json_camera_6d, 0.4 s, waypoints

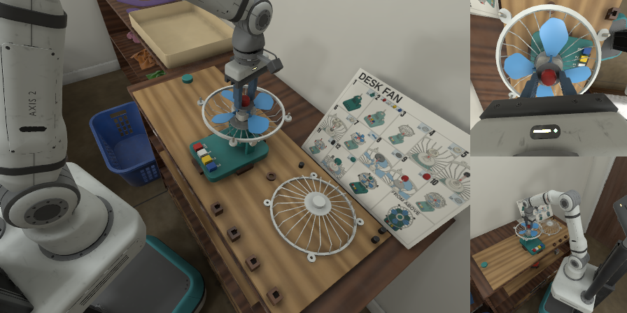R 26 -157 709, -3 63 78, -69 55 -47, 43. Base. Camera 674, 3 -63 -78
{"arm": {"position": [0.026, -0.157, 0.709], "rotation": [0.719, 0.555, -0.418, -0.694, 0.545, -0.470], "gripper": 0.043}, "base": [0.000, 0.000, 0.000]}

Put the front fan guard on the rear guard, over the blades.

{"arm": {"position": [0.027, -0.169, 0.694], "rotation": [0.717, 0.556, -0.420, -0.696, 0.543, -0.470], "gripper": 0.043}, "base": [0.000, 0.000, -0.001]}
